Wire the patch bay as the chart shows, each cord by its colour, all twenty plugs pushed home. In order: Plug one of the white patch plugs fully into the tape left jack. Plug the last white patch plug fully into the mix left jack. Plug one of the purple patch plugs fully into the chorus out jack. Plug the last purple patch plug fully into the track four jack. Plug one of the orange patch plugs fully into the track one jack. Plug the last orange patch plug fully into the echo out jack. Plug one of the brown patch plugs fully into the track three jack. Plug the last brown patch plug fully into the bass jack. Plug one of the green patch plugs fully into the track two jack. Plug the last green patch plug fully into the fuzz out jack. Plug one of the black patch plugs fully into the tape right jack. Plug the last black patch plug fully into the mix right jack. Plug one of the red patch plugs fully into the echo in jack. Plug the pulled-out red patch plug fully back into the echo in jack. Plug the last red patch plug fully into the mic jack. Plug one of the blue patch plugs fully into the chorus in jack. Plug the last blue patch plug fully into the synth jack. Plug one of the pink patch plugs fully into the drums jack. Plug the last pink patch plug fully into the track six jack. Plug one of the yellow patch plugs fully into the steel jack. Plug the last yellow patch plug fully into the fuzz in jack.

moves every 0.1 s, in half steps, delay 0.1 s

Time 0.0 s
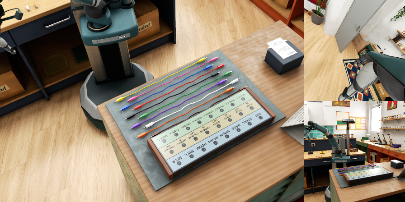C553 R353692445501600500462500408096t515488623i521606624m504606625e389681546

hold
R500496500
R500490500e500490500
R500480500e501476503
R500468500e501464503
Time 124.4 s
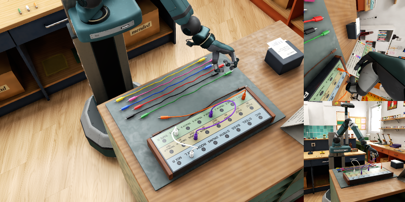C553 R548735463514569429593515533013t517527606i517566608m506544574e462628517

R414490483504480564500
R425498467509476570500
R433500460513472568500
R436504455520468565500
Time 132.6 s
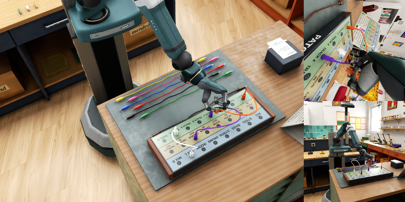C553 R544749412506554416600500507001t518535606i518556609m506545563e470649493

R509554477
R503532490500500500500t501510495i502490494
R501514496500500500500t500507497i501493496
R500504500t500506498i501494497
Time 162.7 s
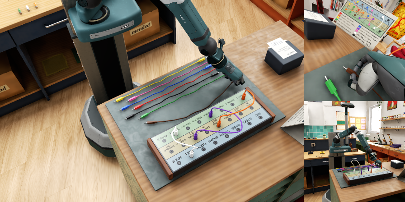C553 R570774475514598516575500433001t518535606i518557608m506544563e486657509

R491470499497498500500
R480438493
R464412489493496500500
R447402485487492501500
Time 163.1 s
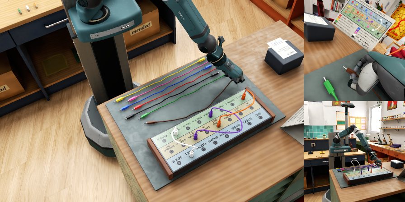C553 R566764474514598513576498435000t518535606i518557608m506544563e481648510

R431404480479484502500
R420414475468476504500
R419436472455466508500
R422458472444458510500
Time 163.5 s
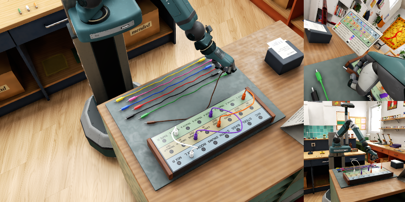C553 R552747469512599497584488446000t518535606i518557608m506544563e467632513

R426470472440456512500
R428472471438458515500
R429472469437462517500
R433474467434464517500
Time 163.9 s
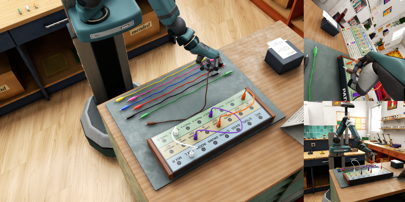C553 R535739461511588453597481487000t518535606i518557608m506544563e458625515

R446480459435466520500
R469486446436472521500
R521502429448478517500
R569516416465486512500
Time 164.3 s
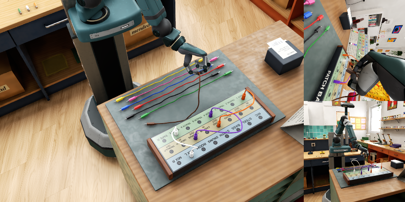C553 R530735450515561422599494514000t518535606i518557608m506544563e458627512

R594532415480492508500
R595544420489496505500
R571560438
R543570452498500499500
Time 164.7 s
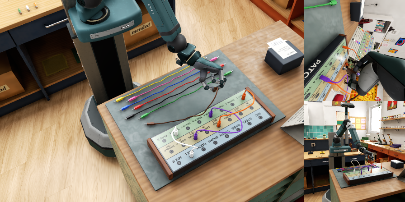C553 R547742434515554417598500518000t518535606i518557608m506544563e470642501

R522564469498502499500
R509550480
R504528491
hold
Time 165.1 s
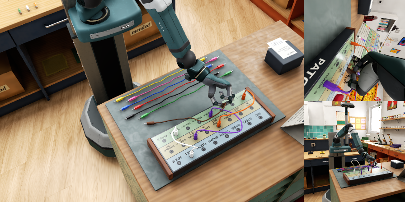C553 R551755427514553417599500517000t518535606i518557608m506544563e475652496

hold
hold
hold
R500508503498500499500
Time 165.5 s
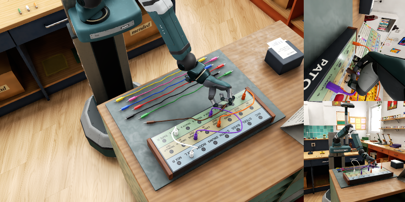C553 R551755428515553416599500517000t518535606i518557608m506544563e475652496

R502514504497498498500
R500516503
R500512500
R500506500
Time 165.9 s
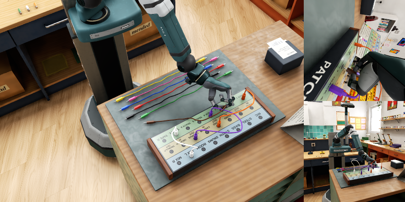C553 R551758428515552416598499518000t518535606i518557608m506544563e476654496

R499504502
hold
hold
R500502500
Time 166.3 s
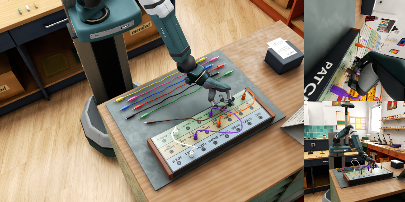C553 R551758428516552416598499518000t517535606i518557608m506544563e476654496

hold
R500502500502500501500
R499504502506502502500
R499504504510502503500
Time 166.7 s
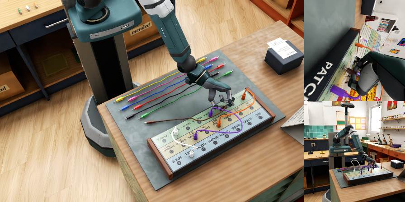C553 R551758428515553417598499517000t517535606i518557608m506544563e476654496

R497504508513504502500
R496504509513504502500
R496506509513504502500
R497506510513504502500t503510495i503488492m500501499
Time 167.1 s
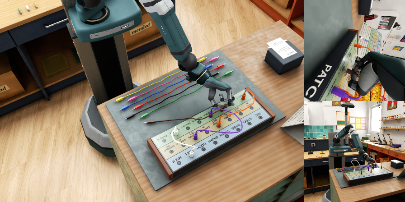C553 R551758430512560421599499514001t516535606i518557609m506544563e476652496

R496508512513504502500
R496508512513504502500
R497510510
R500510507
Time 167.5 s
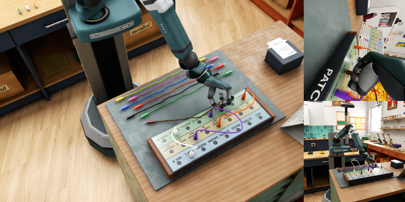C553 R550760432509566426599499512002t517534607i518557608m506545563e475651497

R499508502502500501500
R500508497
R500508497
R498508499
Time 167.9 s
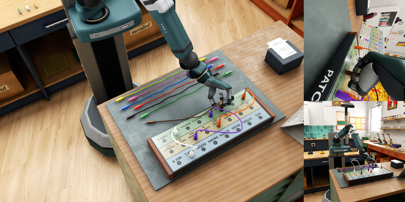C553 R551760432509567426599499511002t516534607i519556608m506545562e476652497

Rt503512494i502489494
R498506499
Rt503509496i502492496
R498502499t501503499i501497499
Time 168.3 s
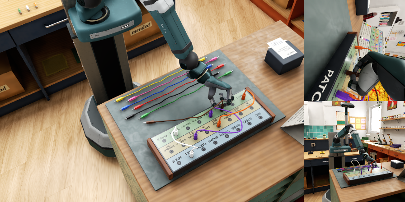C553 R551760432509567426599499511002t516534607i519556607m506545562e476652497

R498498499t500499500i500501500
R498496499t500496501i499503500
R500492497500500500500t500495500i499504500
R500484493t500497500
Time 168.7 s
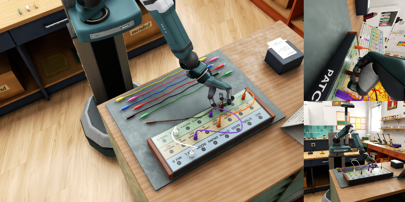C553 R550759431509567426599500511008t516529608i518560608m506545562e475651497

R503480492t500500499i499503500m500499503
R502482494t501502499m500498507
R502486497i500502500m500498507
Rm500499507
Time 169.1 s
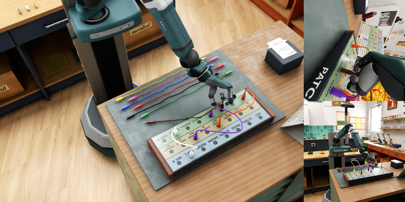C553 R551756430508567426599500511007t517531607i518562608m506543569e474649497

Rm500500505
hold
Rm500501502
hold
Rt500505500i500495500
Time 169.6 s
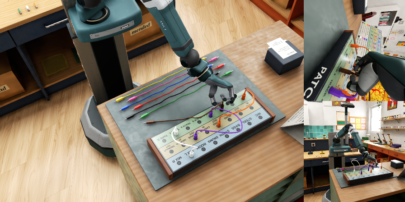C553 R551756430508567426599500511007t517531607i518563608m507544574e474649498

hold
R499500502i500495500
Ri501495500
Rt500501500i500495500
